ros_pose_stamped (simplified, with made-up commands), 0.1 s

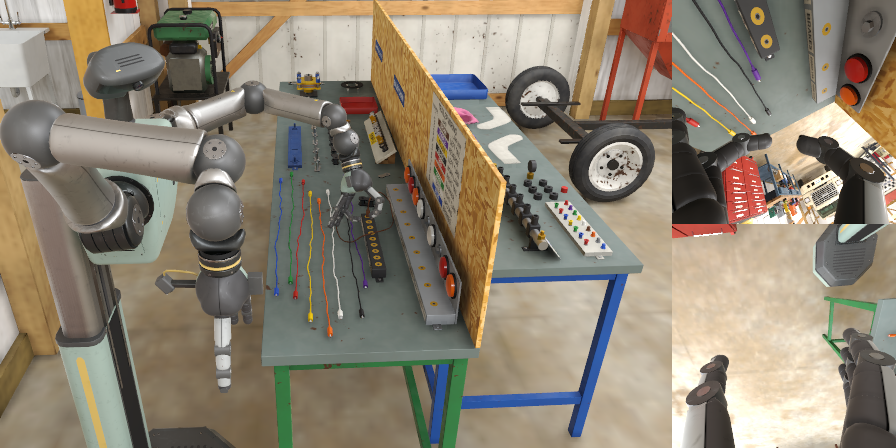R 341 -592 435, 0 0 -100, 0 100 0, 126, tips 0 -75 145, 23 74 147, 0 74 147, -23 74 147. L 637 194 210, 22 -50 -84, 86 -32 41, 25, tips 0 22 129, 23 -102 129, 0 -20 131, -23 -102 129. Base. Camera 460 -1316 1057, 5 87 -49, 100 -6 0
right_pose: {position: {x: 0.3406, y: -0.5919, z: 0.4348}, orientation: {x: 0.000, y: -1.000, z: -0.001, w: 0.001}}
right_gripper: {position: 0.1261}
right_thumb: {thumb_x: 0.0000, thumb_y: -0.0753, thumb_z: 0.1451}
right_index: {index_x: 0.0230, index_y: 0.0736, index_z: 0.1467}
right_middle: {middle_x: 0.0000, middle_y: 0.0736, middle_z: 0.1467}
right_ring: {ring_x: -0.0230, ring_y: 0.0736, ring_z: 0.1467}
left_pose: {position: {x: 0.6372, y: 0.1939, z: 0.2101}, orientation: {x: 0.810, y: 0.512, z: -0.044, w: 0.281}}
left_gripper: {position: 0.0248}
left_thumb: {thumb_x: 0.0000, thumb_y: 0.0224, thumb_z: 0.1292}
left_index: {index_x: 0.0230, index_y: -0.1025, index_z: 0.1289}
left_middle: {middle_x: 0.0000, middle_y: -0.0201, middle_z: 0.1309}
left_ring: {ring_x: -0.0230, ring_y: -0.1024, ring_z: 0.1291}
base: {forward: 0.0000, left: 0.0000, turn_left: 0.000}

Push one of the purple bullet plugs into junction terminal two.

right_pose: {position: {x: 0.3405, y: -0.5921, z: 0.4347}, orientation: {x: 0.000, y: -1.000, z: -0.001, w: 0.001}}
left_pose: {position: {x: 0.6374, y: 0.1780, z: 0.1883}, orientation: {x: 0.790, y: 0.557, z: -0.094, w: 0.238}}
left_gripper: {position: 0.0250}
left_thumb: {thumb_x: 0.0000, thumb_y: 0.0228, thumb_z: 0.1291}
left_index: {index_x: 0.0230, index_y: -0.1026, index_z: 0.1288}
left_middle: {middle_x: 0.0000, middle_y: -0.0200, middle_z: 0.1309}
left_ring: {ring_x: -0.0230, ring_y: -0.1025, ring_z: 0.1287}
base: {forward: 0.0000, left: 0.0002, turn_left: 0.000}
